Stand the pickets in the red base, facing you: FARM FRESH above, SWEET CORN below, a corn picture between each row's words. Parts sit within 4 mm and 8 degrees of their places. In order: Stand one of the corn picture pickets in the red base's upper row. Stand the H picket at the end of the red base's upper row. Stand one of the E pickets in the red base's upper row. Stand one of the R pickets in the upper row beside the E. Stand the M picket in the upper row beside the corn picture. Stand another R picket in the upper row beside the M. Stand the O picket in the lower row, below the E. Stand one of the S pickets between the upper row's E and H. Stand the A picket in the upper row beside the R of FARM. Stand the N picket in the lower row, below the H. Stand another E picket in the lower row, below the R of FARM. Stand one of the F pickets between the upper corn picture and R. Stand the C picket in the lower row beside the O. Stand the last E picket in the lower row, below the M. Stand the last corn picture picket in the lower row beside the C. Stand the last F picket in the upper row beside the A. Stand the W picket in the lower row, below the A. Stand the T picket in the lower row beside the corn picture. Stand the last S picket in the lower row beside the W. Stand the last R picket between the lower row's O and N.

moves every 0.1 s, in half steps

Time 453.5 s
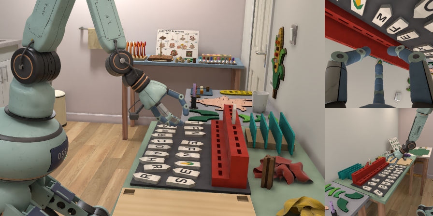C516 R513587518572570504496499600039t500473646i524514647m476514646e434466537

R444524466435440516500
R448524468438438516500
R455524471440436517500
R460524473441434519500
R464524475443432518500
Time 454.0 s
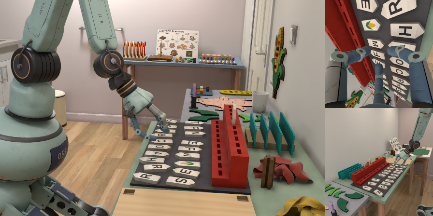C516 R499594510559581500438545565039t500473646i524514647m476514646e432465535

R467526476446434518500
R472530480456444517500
R478530487467456515500
R488526491480474510500
R495520496492490502500
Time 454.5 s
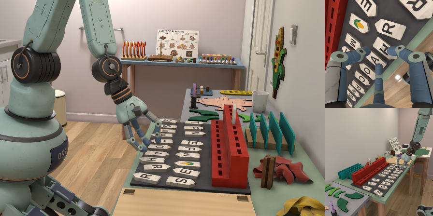C516 R492602505549587495413549511039t500473646i524514647m476514646e435467532

R499512498
hold
hold
hold
R498516501
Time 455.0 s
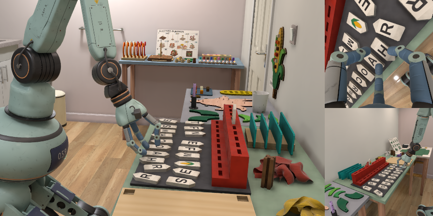C516 R491604504549587495414549510039t500473646i524514647m476514646e437468531

R498532501498502501500
R500530500
R501520502
R498512501
R500508500
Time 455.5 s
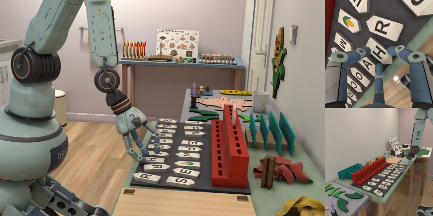C516 R491610505548587494413549511039t500473646i524514647m476514646e442472528

hold
hold
hold
R497500499t500511500i490494500m510494500
R496500500t500502499i496498499m504498499
Rt500503500i497498500m503498500
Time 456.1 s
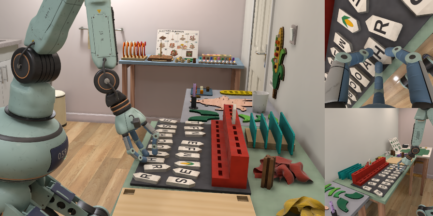C516 R491610505549587494413549511029t500478646i520511647m481511646e442472528

Rt500504500i499500500m505497500
Rt500503500i500501500m500501500
Rt500504500m499501500
Rt500501500i496499499m504498499
Rt500504498i492496497m508495497
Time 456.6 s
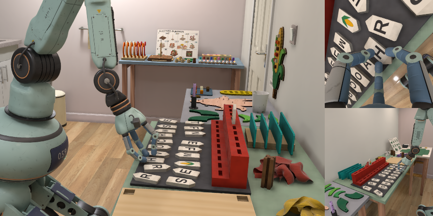C516 R491610505548587494413549511026t500482646i520511647m481510647e442472528

Rt500504498i491495496m510495496
R500494500
R503482501502502499500
R510468497507508496500
R522456487515516493500i491498497
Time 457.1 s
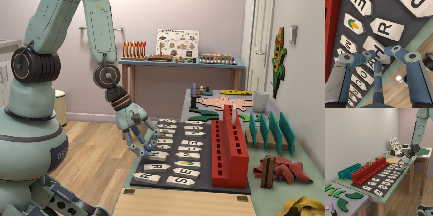C516 R492605504550586495415550516022t500486644i520508646m481507646e439470529

R533454480526532489500
R539458476541552483500
R541464475552564478500
R544466472557566478500
R547466469559566478500
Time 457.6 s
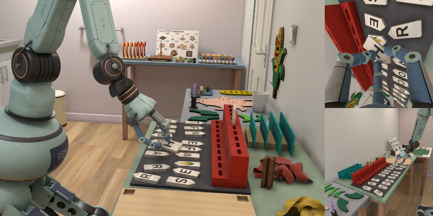C516 R504594497563578500448542574022t500486644i520508646m481507646e436469528

R550466467563566481500
R553468468566564482500
R557470466566564482500
R557472466567560483500
R558472465570560484500
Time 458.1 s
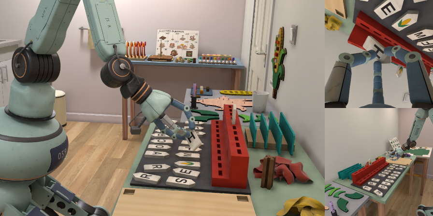C516 R520586488576565503506488599022t500486644i520508646m481507646e440472523

R557474466568558485500
R556478469568558485500
R555480472571558486500
R552480474572556485500
R547482477571556483500
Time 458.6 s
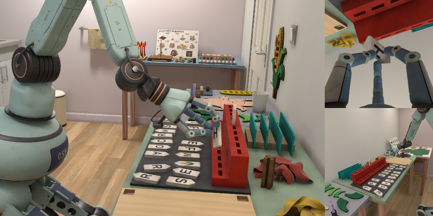C516 R535579480585553498545430556021t500486644i520508646m481507646e445476520

R545486478571556483500
R543492479566550486500
R539500484554540489500
R535504488537528492500
R528506492520514495500
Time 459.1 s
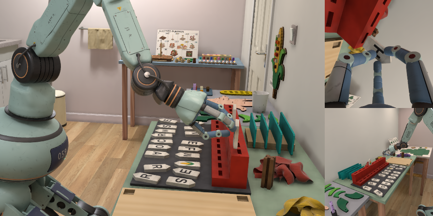C516 R546579475588547490547412497021t500486644i520508646m481507646e450480518

R519508496
hold
R500500500500500500500
hold
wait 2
R500502500
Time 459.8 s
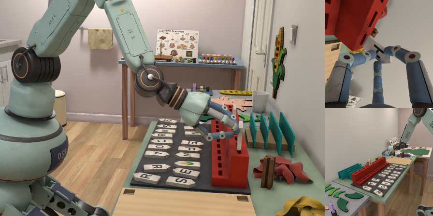C516 R547579475588547490546412495021t500486644i520508646m481507646e451482517

R502506496497498502500
R504510495497496502500
R503510498
R500510500
R498510501
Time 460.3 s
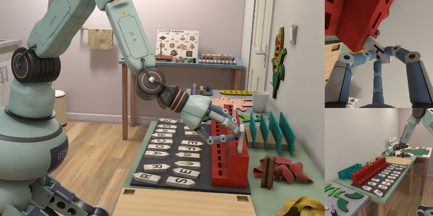C516 R548581474588547491547412497021t500486644i520508646m481507646e453483516

R500512500
R500512500
R500512500
R500510500
R500504500
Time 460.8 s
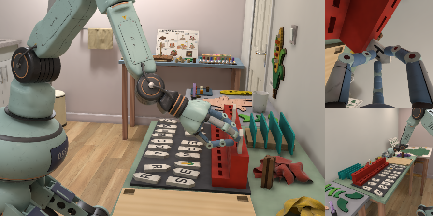C516 R548584474588547491547412498022t500486644i520509646m482507646e454485515

hold
R500500500
hold
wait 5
R498500501
R496498500t500497501i493499498m506500498
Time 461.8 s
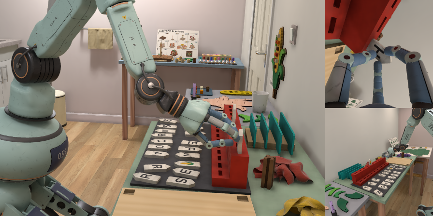C516 R548584474588547491547412497022t500486644i520509647m482507646e454485515

Rt500492502i499502499m500503499
R496496500t500488502i503505500m495506500
R488492503498500501500t500490501m495506500
R474488504494498501500i504504501m495504501
R460488508480488505500i502502500
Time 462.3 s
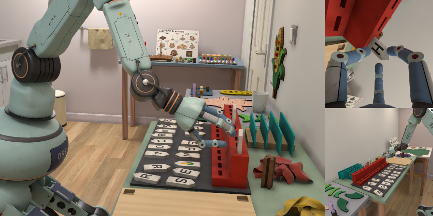C516 R543582475587548490548412502038t500473646i523514647m477513646e452482516

R451488511464476510500
R456494512446466516500
R465500512436458517500
R469506511432454520500
R471510510431452521500
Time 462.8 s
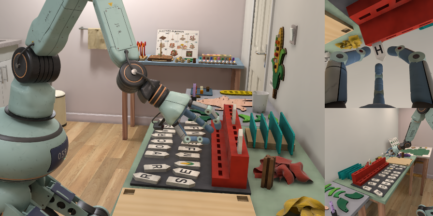C516 R532582478582556493547438563039t500473646i524514646m476514647e445477519

R472512512431452521500
R472516512433454521500
R473518514432452522500
R473520514433450521500
R475522513434448523500
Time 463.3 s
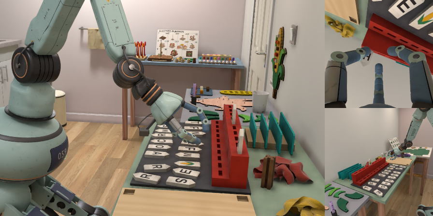C516 R525587482574567490514499599039t500473646i524514646m476514647e443474523

R477524512437448524500
R479524512437448524500
R481524511438446525500
R483524510439444527500
R485524509442444528500
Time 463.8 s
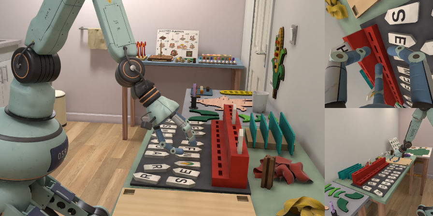C516 R519594484563576484460550577039t500473646i524514646m476514647e443473525

R487524510446444530500
R488526507450446530500
R491528505462458525500
R495526503475472520500
R497522502485486514500
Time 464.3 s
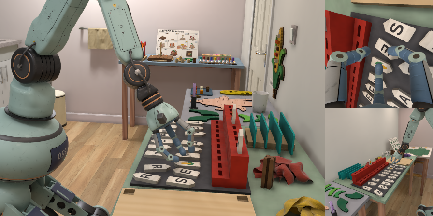C516 R516601486552583478425556534039t500473646i524514646m476514647e446475527

R498518501
R500510500498500501500
hold
hold
R502518499500496500500
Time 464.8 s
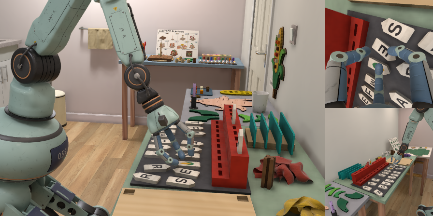C516 R516603486551583478424556533039t500473646i524514646m476514647e448476526

R502534499500492500500
R501532497500494500500
R499520498
R498514501
R500508500
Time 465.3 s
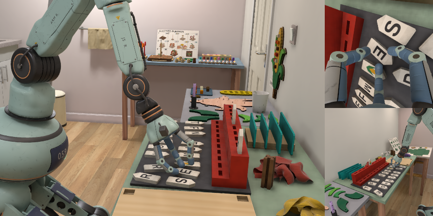C516 R516610486552583479423556530039t500473646i524514646m476514647e452480523

R500504500
R500502500
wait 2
R498500501t500505500i495497500m505497500
Rt500511500i490494500m510494500
R498500501t500502500i499499499m502499499
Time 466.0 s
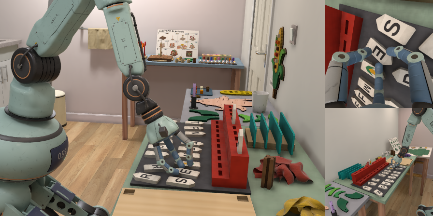C516 R516610486552583479423556530031t500478646i521512647m479512647e452480523

Rt500504498i494496497m507496497
Rt500505498i491496496m509496496
hold
hold
hold
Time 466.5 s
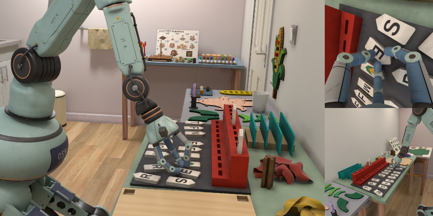C516 R516610486552583479423556530023t500484644i520509646m481508646e452480523

hold
R500486500502500499500
R501470502502502496500
R506458506509510492500
R512452509520522486500
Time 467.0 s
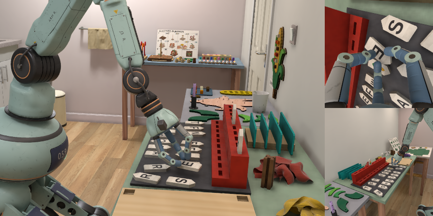C516 R517603487554582481427557537022t500485644i520508646m481508646e449477525

R519454512534538479500
R523460514545552473500
R524464513552560471500
R527466514556560473500
R529466513559560474500
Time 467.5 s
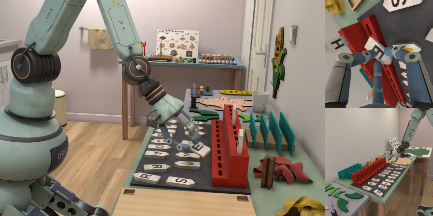C516 R524593491565575485473540587022t500485644i520508646m481508646e444473528

R530468515559558474500
R530468515560556476500
R533468515563556476500
R535470516566556477500
R535474516567554479500
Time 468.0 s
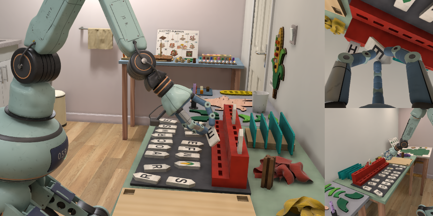C516 R532585494573567489524490597022t500485644i520508646m481507646e443472530

R532474514565552480500
R532474514567552479500
R529478513568550480500
R528480511568550480500
R529484510568550480500i491498497
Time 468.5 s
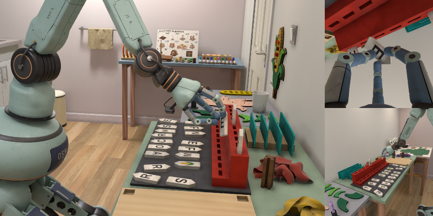C516 R541578498581558491556430544022t500485644i520508646m481507646e444472531

R530490508566548482500
R531498505556538485500
R530506503545530489500
R526510501529518494500
R522508501514508496500
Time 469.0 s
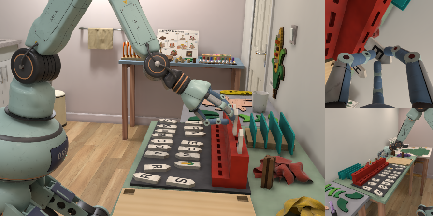C516 R549578499584554490554416495022t500485644i520508646m481507646e448475530

R512504500
hold
hold
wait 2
R500504500
R503508501499498503500
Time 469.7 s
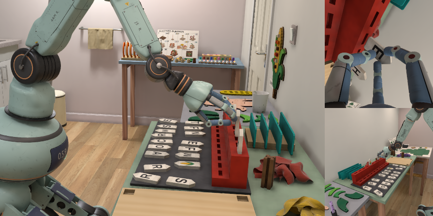C516 R550579499584554490554416495022t500485644i520508646m481507646e450476530

R503512501
R502512499
R500512500
R500510500
R500510500
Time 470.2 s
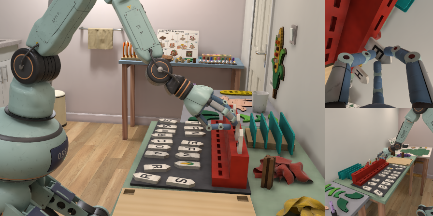C516 R551582499583555491554416495022t500485644i520508646m481507646e452478529

R500512500
R500512500
R500510500
hold
hold
hold
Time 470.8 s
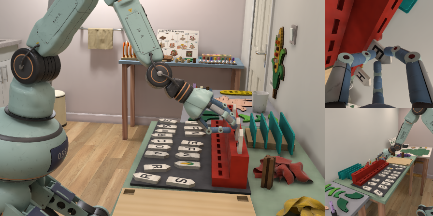C516 R551584499583555491554416495022t500485644i520508646m481507646e453479528

hold
R497500499t500498500i493499497m507499497
R497498499t500493501i498502499m502503499
R496496500t500489502i503505500m497506500
R487492501t500490502i504505500m495506500
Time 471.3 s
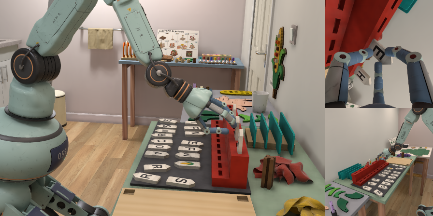C516 R550584499583555491554416495031t500477646i521511646m480511646e452479529

R472486500497496502500i504504501m495505501
R449484493483486503500m497502501
R432486485467476508500
R431494483452462513500
R438502481439450515500
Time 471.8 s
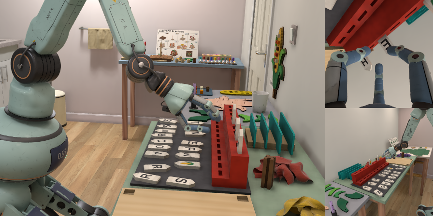C516 R534581497581558494557424532039t500473647i524514647m476514647e444473529

R443508478433446517500
R442508477433446517500
R442514477436446517500
R441516475436446517500
R440518473437446519500
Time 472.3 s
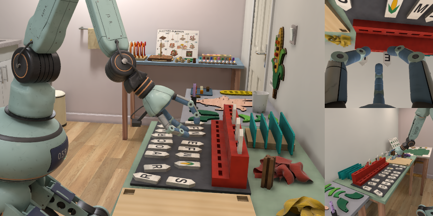C516 R518584490574567496531472591039t500473647i524514647m476514647e438470528

R440520473437444519500
R441524475438442521500
R445524475440442520500
R447524474441442522500
R449526477442442523500
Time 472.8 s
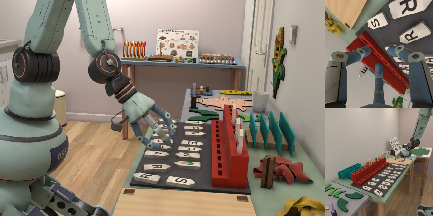C516 R502591483563577492477528593039t500473647i524514647m476514647e435469526

R455524480443438522500
R460524480444438524500
R464526482447438525500
R467528485450438525500
R474530488460450522500
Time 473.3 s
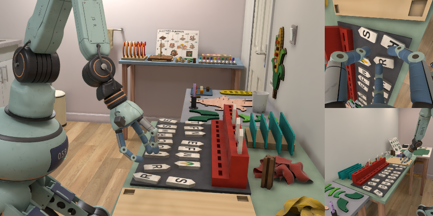C516 R491598478551585486426552543039t500473647i524514647m476514647e435469524

R480528491473464516500
R490524495485480509500
R496518498494494501500
R498512501
R500504500500500500500
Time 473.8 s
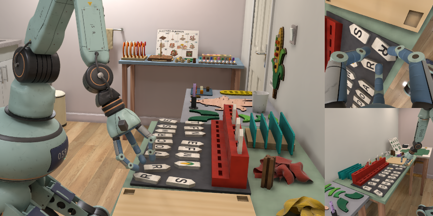C516 R489603477549586484419552527039t500473647i524514647m476514647e438472521

hold
hold
R499516498
R497532499498502501500
R497530499
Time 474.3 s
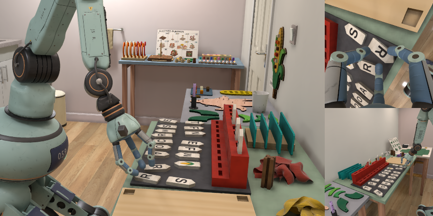C516 R489608477548586483419551528039t500473647i524514647m476514647e440473519

R500518500
R500512500
R501510502
hold
hold
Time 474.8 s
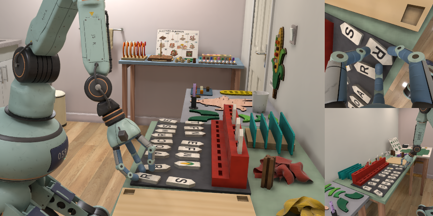C516 R489610477548586483419551528039t500473647i524514647m476514647e442476517

hold
R497500499t500511500i490494500m510494500
R496500500t500503499i495497498m505497498
Rt500503500i496497499m504497499
Rt500505500i494497499m500501499
R500500500t500504500i500501500
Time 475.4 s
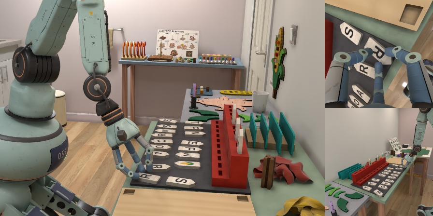C516 R488610477548586483419551528028t500479647i519510647m480511646e442475517

Rt500505500m500501500
Rt500501499i496499498m504499499
Rt500504498i491495497m509496497
Rt500504498i490495497m509495497
R501492502502500499500
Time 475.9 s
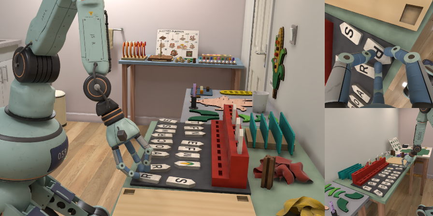C516 R488610477548586483419551528022t500485645i519508647m480509646e442475517

R505480504
R515466510507508496500i491498496
R530452519515518491500
R540452527527534484500
R545458532539552476500
